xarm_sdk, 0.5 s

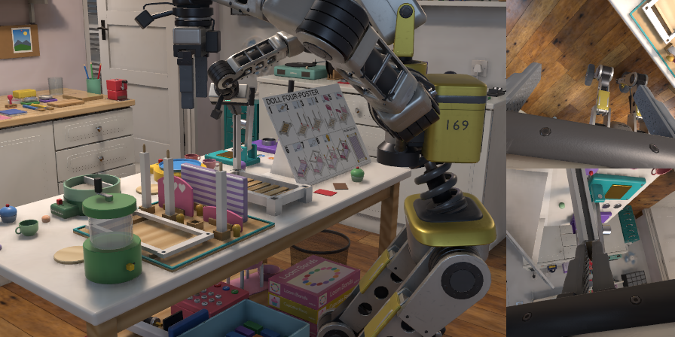R 462 -482 234, -8 -79 -60, 100 -10 0, 6. L 427 283 400, 0 0 -100, 0 -100 0, 110. Base. Camera 199 1369 580, 11 -96 -27, -99 -11 0
right.set_servo_cartesian([462.4, -481.8, 234.3, 179.6, 52.8, 84.1])
right.set_gripper_position(48)
left.set_servo_cartesian([426.8, 282.6, 400.1, 180.0, 0.0, 0.0])
left.set_gripper_position(850)
base.move(0.0, 0.0, 0.0)

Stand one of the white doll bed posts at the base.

right.set_servo_cartesian([462.6, -481.4, 209.8, 179.6, 53.0, 84.1])
right.set_gripper_position(0)
left.set_servo_cartesian([426.8, 282.7, 400.1, 180.0, 0.0, 0.0])
base.move(-0.1, 0.0, 0.0)
